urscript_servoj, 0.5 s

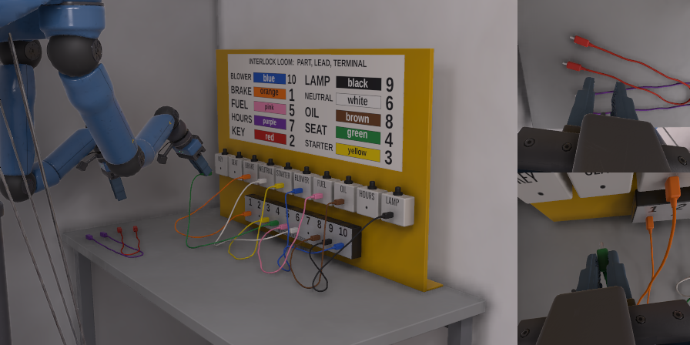R joints -43 34 75 -22 -79 35, 616 171 203, 61 6 -79, 10 -99 0, 13. L joints 19 -12 132 7 -107 -26, 375 290 135, 25 -4 -97, -17 -98 0, 24. Torso joints 774. Base. Camera -450 -1723 596, 55 82 -18, 83 -56 -2
servoj([-0.7493, 0.5988, 1.3129, -0.3845, -1.3745, 0.6177]) # right
rq_move(220) # right
servoj([0.3366, -0.2141, 2.3047, 0.1289, -1.8627, -0.4597]) # left
rq_move(189) # left
set_torso([0.774])
set_base([0.000, 0.000, 0.0000])

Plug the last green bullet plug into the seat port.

servoj([-0.6966, 0.7767, 0.9707, -0.4284, -1.2436, 0.7323]) # right
rq_move(255) # right
servoj([0.3389, -0.2147, 2.3052, 0.1308, -1.8630, -0.4614]) # left
set_base([0.000, 0.000, -0.0001])
